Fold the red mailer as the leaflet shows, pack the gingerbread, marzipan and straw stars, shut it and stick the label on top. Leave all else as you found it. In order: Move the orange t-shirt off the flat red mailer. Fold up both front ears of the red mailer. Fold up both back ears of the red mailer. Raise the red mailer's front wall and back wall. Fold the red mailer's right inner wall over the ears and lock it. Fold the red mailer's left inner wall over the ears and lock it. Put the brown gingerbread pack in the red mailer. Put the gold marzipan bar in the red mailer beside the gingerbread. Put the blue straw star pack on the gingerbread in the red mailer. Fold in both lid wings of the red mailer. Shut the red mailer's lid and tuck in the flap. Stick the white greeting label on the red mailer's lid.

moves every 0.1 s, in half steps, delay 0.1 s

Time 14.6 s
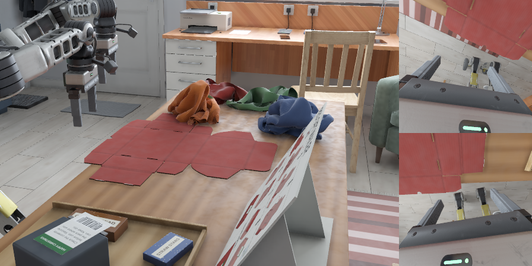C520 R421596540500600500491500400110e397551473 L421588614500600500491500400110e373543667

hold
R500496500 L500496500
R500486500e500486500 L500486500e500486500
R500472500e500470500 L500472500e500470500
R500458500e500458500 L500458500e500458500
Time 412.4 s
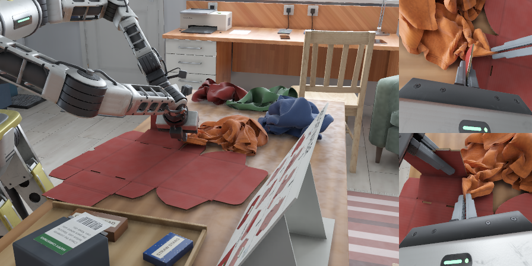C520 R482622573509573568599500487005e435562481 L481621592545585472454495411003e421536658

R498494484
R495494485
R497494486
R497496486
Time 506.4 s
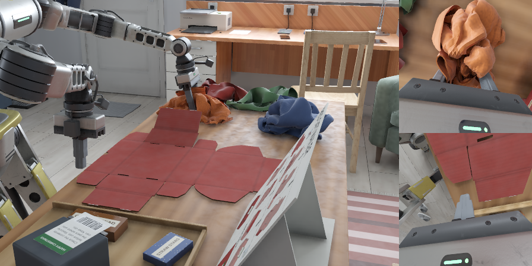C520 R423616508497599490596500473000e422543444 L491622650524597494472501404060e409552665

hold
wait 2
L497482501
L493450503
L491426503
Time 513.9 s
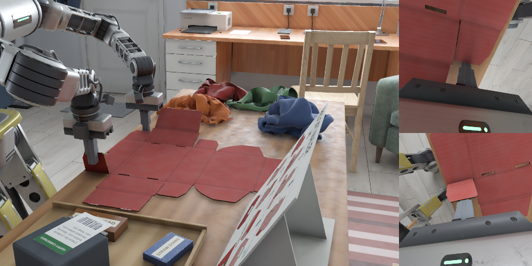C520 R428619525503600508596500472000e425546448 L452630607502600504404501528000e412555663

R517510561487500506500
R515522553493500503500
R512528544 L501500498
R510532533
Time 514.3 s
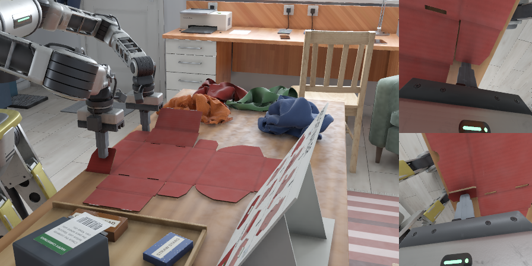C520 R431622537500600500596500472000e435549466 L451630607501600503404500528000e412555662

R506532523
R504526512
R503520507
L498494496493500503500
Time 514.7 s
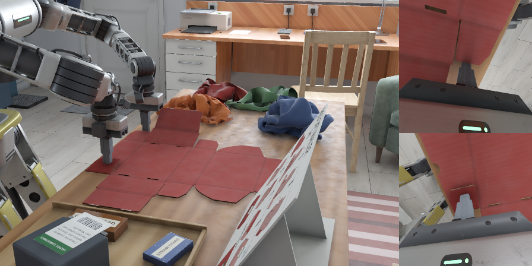C520 R433628542500600500596500472000e436553472 L451630607501600503404500528000e412555662

L497486491485500505500
L496482488482500505500
L494478484481500504500
L493474478482500505500
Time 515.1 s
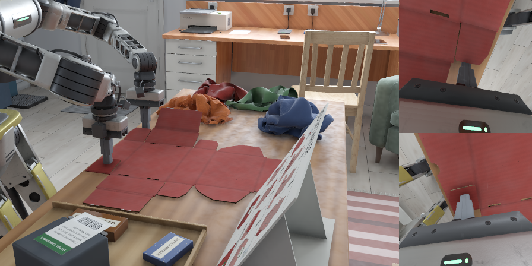C520 R433628542500600500596500472000e436553472 L451627606499600494404501527000e410554664

L491474473488502504500
L488478461
L486482452502502501500
L483486441510500499500
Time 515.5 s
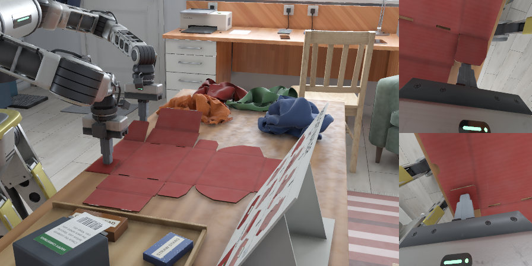C520 R433628542500600500596500472000e436553472 L450621601498599488404501528000e409552665

L481488437518500495500
L481494437516500494500e552510450
L482508440511500498500
L485524447506500499500
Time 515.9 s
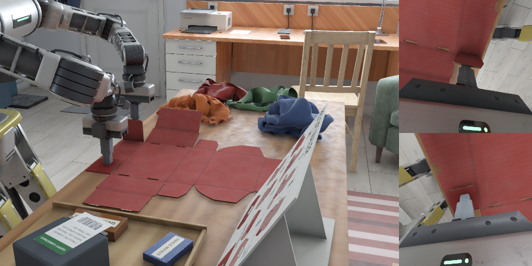C520 R433628542500600500596500472000e436553472 L446619588500600498404501528000e419555657

L487530453
L490534467
L494532480
L498526489
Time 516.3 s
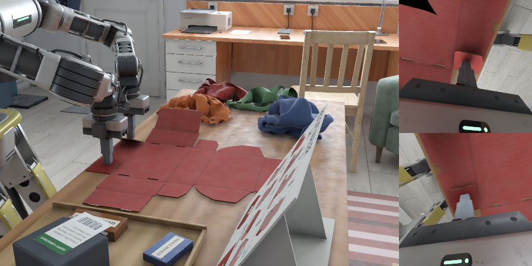C520 R433628542500600500596500472000e436553472 L443626579501600500404501528000e424560648

L498520492
hold
R502502501 L502500501
R504474498500500500500 L505474503502500501500
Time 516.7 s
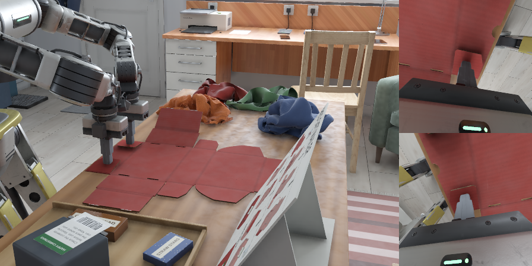C520 R433628542500600500596500472000e436553472 L443628578501600500404501528000e424562647

R508442488497500501500e506462487 L514442507503500499500
R518420473e503444473 L528420511
R527418458497500501500 L541420517503500499500
R535432439496500502500 L562432522504500501500
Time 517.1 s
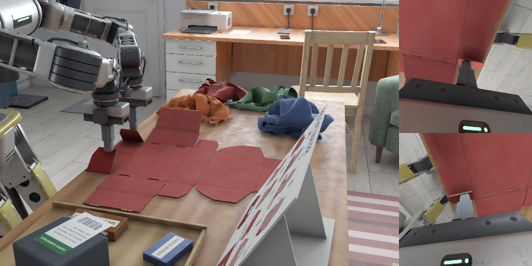C520 R435615538500600499596500472000e437547469 L447616580501600501404501528000e426557648

R539452423496500502500 L577450524504500501500
R535476410 L589474525504500498500
R528496403496500502500 L593494525504500498500
R523508400494500501500 L596504525504500498500
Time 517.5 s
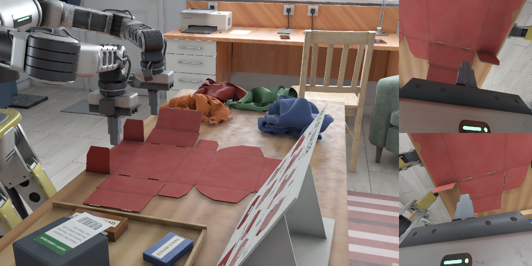C520 R443607521499600497596500472000e431539455 L464607585502600504404500528000e429550647

R522510397e447488434 L597508523504500498500e524486468
R519510398496500499500 L599512524504500498500e525488462
R519512398496500502500 L599512524504500498500
R520516401496500502500 L594518524504500498500
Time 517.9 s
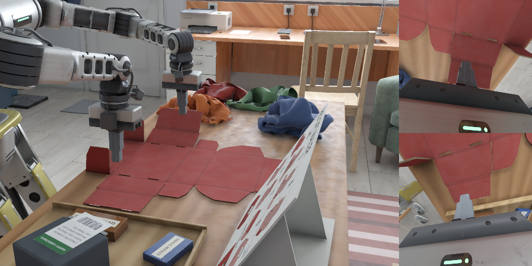C520 R447609499498600494596500472000e420537441 L485609590502600507404500528000e434548640

R519526405494500501500 L590528523
R513552425 L568554521504500498500
R506572451497500501500 L542572516505500496500
R502552475497500501500 L521554509
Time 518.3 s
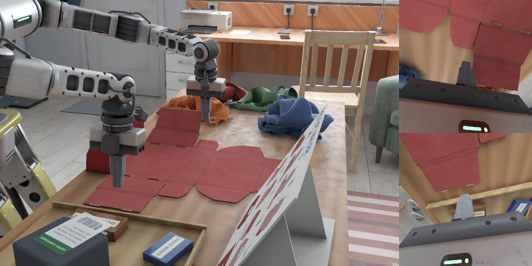C520 R451617481497600491596500472000e410538433 L501617595502600509404499528000e439550628

R500518493 L507522504
hold
R499500502
R502502501 L501504498
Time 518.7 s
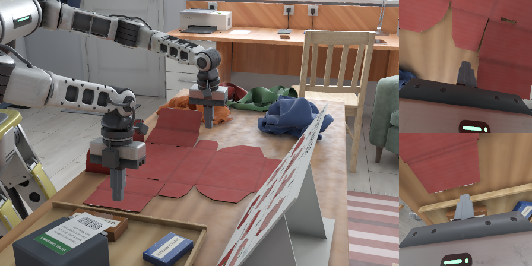C520 R451622479497599490596500472000e409541433 L503622596503599510404501528000e439553624

R504514501 L502516497
R508528498 L503528495
R508534498 L506534494
R507534497e512508510 L504534493
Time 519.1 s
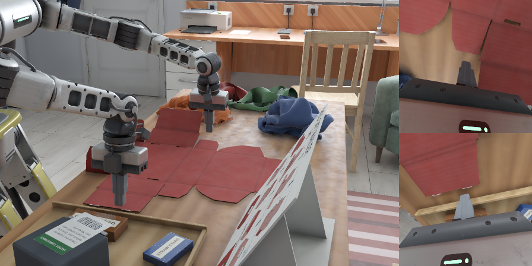C520 R452626479497599490596500472000e410542433 L503626595504599510404501528000e439554622

R504526501 L502526494
R502518504 L499518494
R502510511 L496510488
R505502515497500501500 L494504480
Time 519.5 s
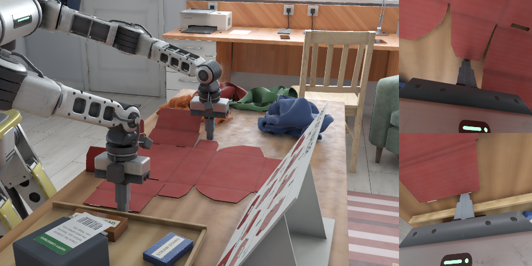C520 R453630479497599490596500472000e413544435 L504631594504599510404501528000e439557619

R505494515492500502500 L496502481
R504486512483498503500
R506478513476498508500
R507472514470500509500
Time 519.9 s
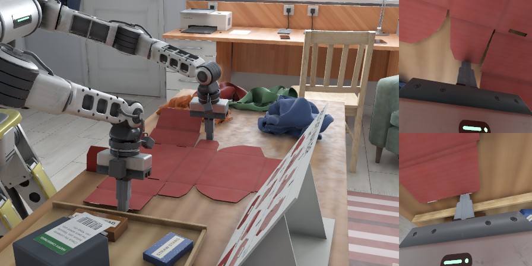C520 R453629480494598480596500472000e416544438 L503631592504599512404501527000e439557618

R508470517467500507500
R507470519467500507500
R507472522467500510500
R509474523467498510500
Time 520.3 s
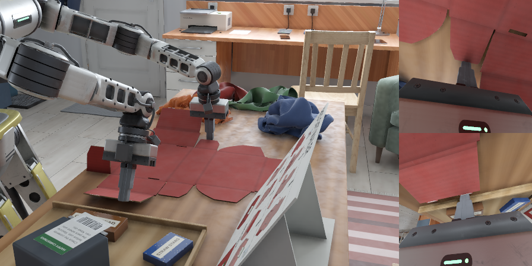C520 R453623482487588455596500472000e426543449 L503630593504599512404501527000e439557618

R510476525468498508500
R510478525468500508500e539498576
R510480528468500508500e536494581
R511480527474498507500e528490571
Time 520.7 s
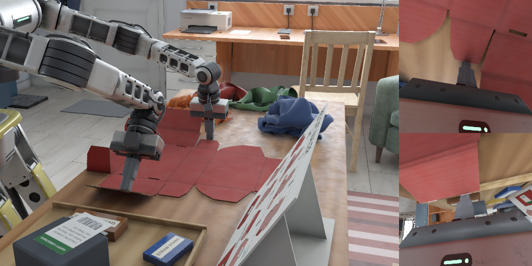C520 R454618484480571433596500472000e435543464 L503630593504599512404501527000e439557618

R507478507498498499500e506474509
R509476487524500492500e482460443 L496502488
R523482484535500490500e476466431 L500502507
R538498504535500490500e482484457 L503502517
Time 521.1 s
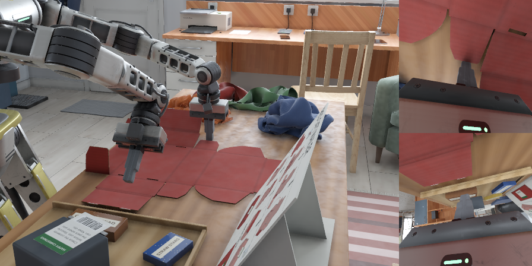C520 R456613484481573435596500472000e437539467 L503631591504599510404501528000e439557618

R548506515534500489500e487492472 L504502519
R549508516533500490500e486498474
R546512518534500491500e484512473
R542518520534500491500
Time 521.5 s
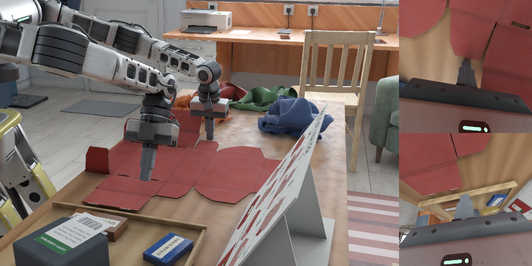C520 R466614487487588455596500472000e434536459 L504631594504599510404501528000e439557619

R537526520533500490500
R532532521534500489500
R523540523534500489500
R519538522531500489500
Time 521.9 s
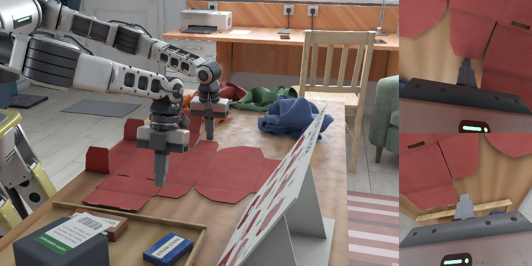C520 R473620491494597479596500472000e431541455 L504631594504599510404501528000e439557619

R510524514519500493500
hold
hold
R500500500
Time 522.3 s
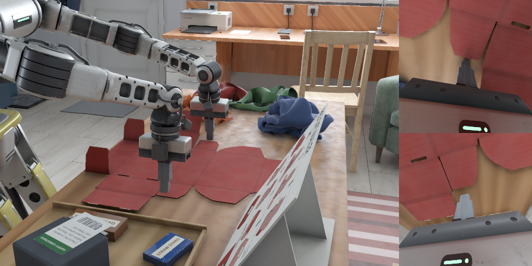C520 R475624494498599490596499472000e428544452 L504631594504599510404501528000e439557619

R500502500
R500510500 L502502501
R499518502 L503502499
R498522503502502501500
R499522504 L503502499500502500500
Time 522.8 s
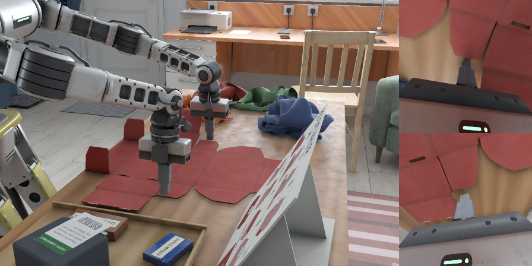C520 R475626494498599490596499472000e428545452 L504631594503599510404501528000e439557618

R502520504
R501518506 L501502498
R504510512 L498502489
R507502519497500501500 L496502481501500498500
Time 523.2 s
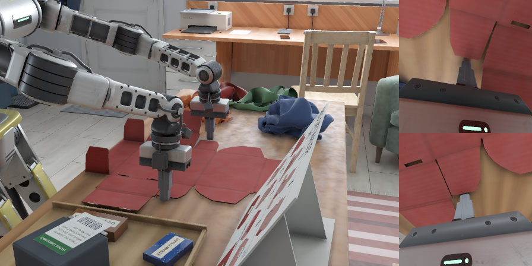C520 R475630495497600491596500472000e429548454 L504631594503599510404500529000e439557618

R507494519491500503500 L497494479509500497500
R502486511482500505500 L499486487518500495500
R502480511477500506500 L498480484523500494500
R504476512474498507500e530484556 L497476483527500491500e508484474
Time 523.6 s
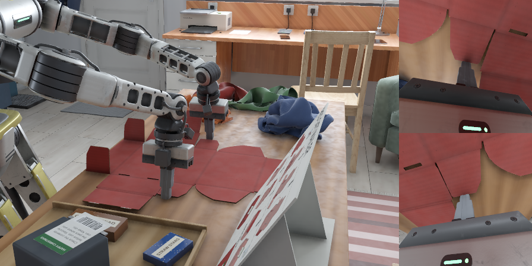C520 R476630497494598482596500471000e432547459 L503629592506598518404500528000e439557616

R505476515470498509500 L497476483530502491500e509482468
R505474518467500510500 L496478481530502491500
R504476519467500510500 L495478478533502490500
R505478518472498506500 L494480480527502491500
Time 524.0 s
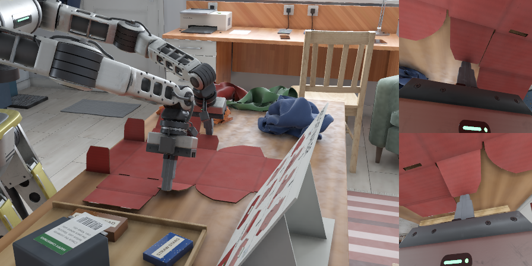C520 R476625497487590459596500471000e438545472 L503624591512590541404500528000e441554610

R500494500497498501500 L501496496503502499500
R495514482524500492500 L506514513476500508500
R494526477538500489500 L507528522463500512500
R494532484538500489500 L505532518462500511500
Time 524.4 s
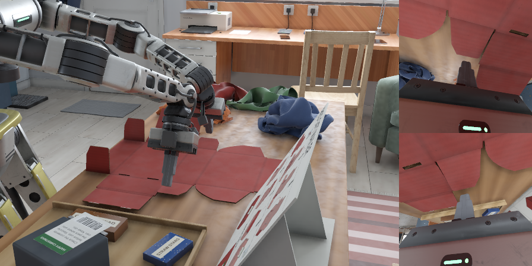C520 R476624497487588455596500472000e438545473 L503624592514588545404500529000e441554609

R498530496535500490500 L501530506462500511500
R502524504535500490500 L501522496463500509500
R504514512538500489500 L498514489465500510500
R505508515535500490500e476504460 L495506485465500510500
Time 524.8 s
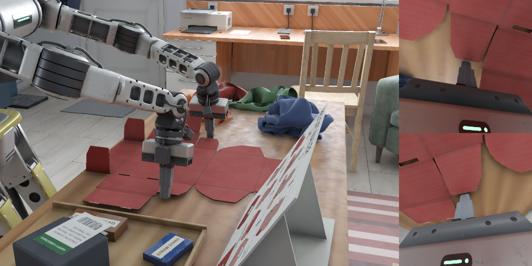C520 R475629495494598480596500472000e432547459 L504629593506598519404500528000e440556616

R503502509520500494500 L495494485471500507500
L495488482477500506500
R500498507503500499500 L494482480481500507500
L494478477481502507500
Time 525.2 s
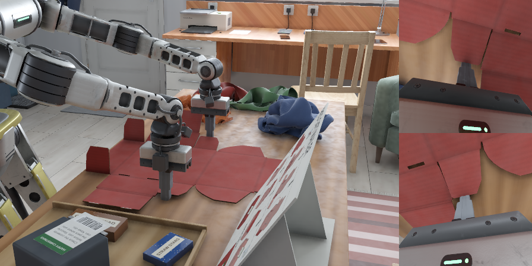C520 R476630496499600496596500472000e428547453 L503629592500600498404501528000e438557620

L493474471485502505500
L490474467488502504500
R503500509 L488478456493502503500
L485484450500500500500
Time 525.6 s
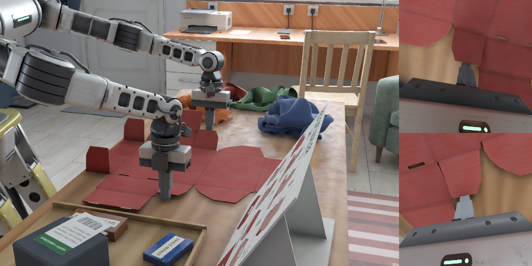C520 R475630496499600496596500471000e428547452 L502623588497599488404501528000e438556622

L481484442511500498500e507486486
L480486439519500496500
L480498436518502495500
L480510439512500496500
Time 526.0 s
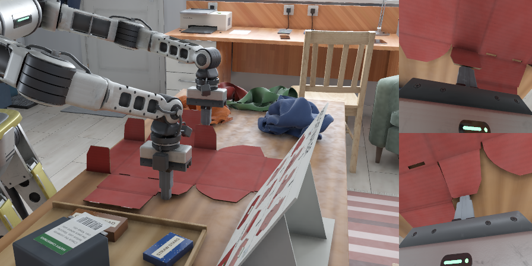C520 R476630497499600497596500471000e428547453 L499619577499600494404501528000e440553619

L483520446506500499500
L486528452
L490534467
L493532478
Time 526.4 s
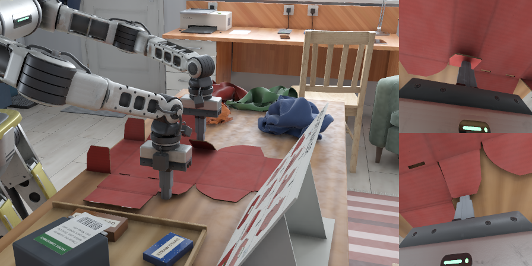C520 R476630497499600497596500472000e428547453 L496623565500600500404500528000e440555611

L496526488
L498520492
R501494506507500497500
R502486508515500495500
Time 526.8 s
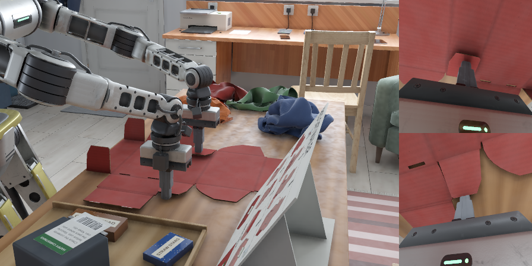C520 R476630497499600497596500472000e428547453 L495628562500600500404500528000e440558607

R504480512519500496500
R503476517518500495500
R507474522516500494500
R509474527512500496500
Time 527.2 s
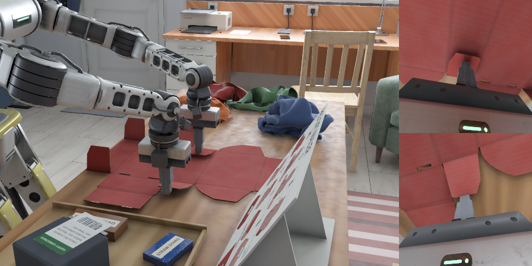C520 R476626498502600508596500471000e425547448 L495628562501600500404501528000e440558607

R510476535
R514480548499500502500
R517482559491500503500
R518486567482500505500
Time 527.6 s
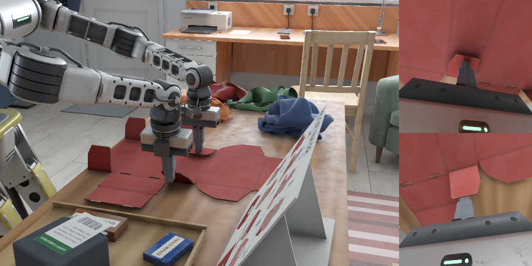C520 R478621505504599511596500471000e427545450 L495628562501600500404501528000e440558607

R518496564482500505500e546494580
R518506560489500502500e537496575
R516526551494500501500e523510560
R515532546
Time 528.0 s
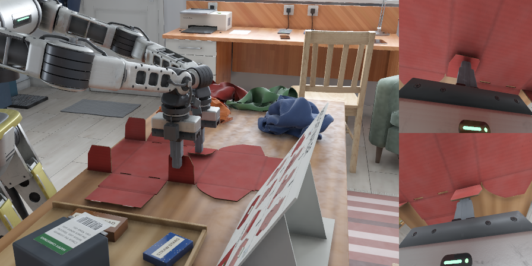C520 R482620518500600501596500471000e436544466 L495628562501600500404501528000e440558607

R510534533
R507530522
R506526513
R503520507
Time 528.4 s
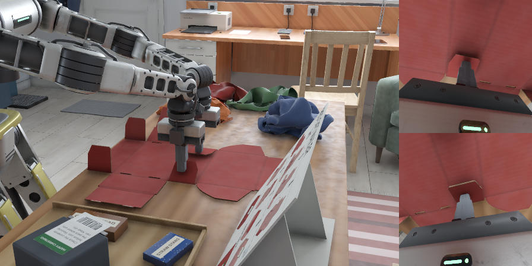C520 R484626525500600500596500471000e438549475 L495628562501600500404501528000e440558607

R502512501
R500500500 L497504498
R498468506 L496490495
R491436513 L493470493
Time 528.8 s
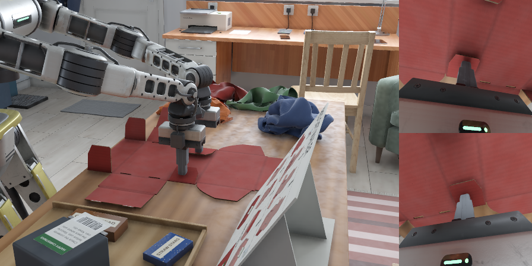C520 R484628526501600500596499471000e438550476 L495628562501600500404501528000e440558607

R465422517 L489450495
R434428517500500500515e495458463 L479448498500500500514
R414440515e492460461 L466458504493500503500e499482552
R402456515501500503540e490470465 L450472510485500505536
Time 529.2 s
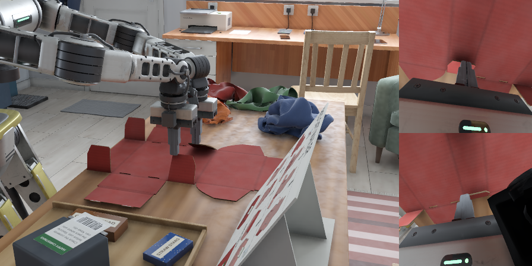C520 R477614530501600500596499471003e438542471 L492620561501600500404501528014e441555611

R394470512501500503533e489482469 L441486517481500507500
R392482508499500502538e490488475 L440498515481500507540
R387496500e489500476 L438510510481500507537
R388504496499500502517e490504479 L441520502480500506523
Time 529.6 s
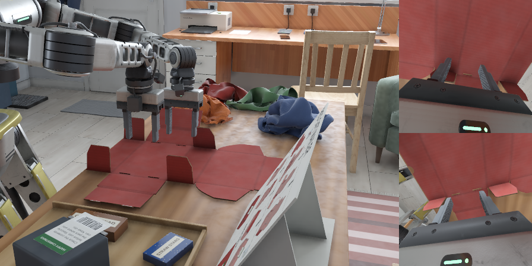C520 R455607532501600500596499472078e436537464 L480616564497599488404501528080e437555627

R388510496e493510486 L448534492480500508500
R397510497e497508493 L459540485481500507500
R435506498 L477526487488500504500
hold
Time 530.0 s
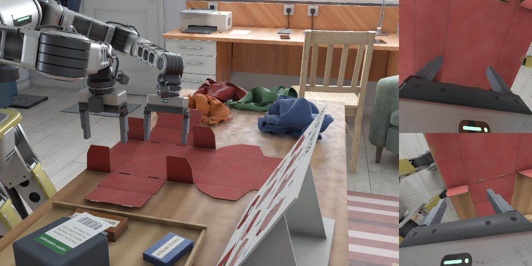C520 R432608532501600500596499471095e434539461 L469622562493596474404501528103e432562635

L501500498
R502502501
hold
hold
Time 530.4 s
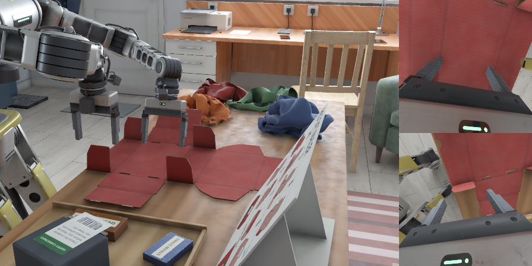C520 R429608531500600500596500471095e434539461 L469623562492596472404501528103e431563636

R499532504 L498522511
R499562509 L495542518500498500500
R498576511500498500500 L496540517
R501570510 L500524507
